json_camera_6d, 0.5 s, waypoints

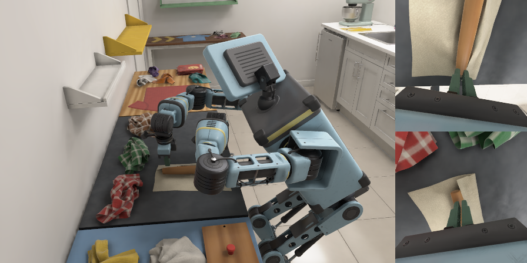R -127 129 1352, 4 78 63, 3 -63 78, 5. L 79 125 1345, 4 78 62, 3 -62 78, 7. Base. Camera 1600, -4 -88 -46
{"right": {"position": [-0.127, 0.129, 1.352], "rotation": [-0.999, 0.009, 0.047, 0.031, -0.628, 0.778], "gripper": 0.005}, "left": {"position": [0.079, 0.125, 1.345], "rotation": [-0.999, 0.016, 0.047, 0.027, -0.621, 0.783], "gripper": 0.007}, "base": [0.000, 0.000, 0.000]}

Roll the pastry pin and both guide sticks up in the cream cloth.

{"right": {"position": [-0.123, 0.125, 1.364], "rotation": [-0.999, 0.011, 0.048, 0.033, -0.592, 0.805], "gripper": 0.009}, "left": {"position": [0.077, 0.121, 1.356], "rotation": [-0.999, 0.018, 0.048, 0.028, -0.589, 0.808], "gripper": 0.008}, "base": [0.000, -0.001, 0.000]}
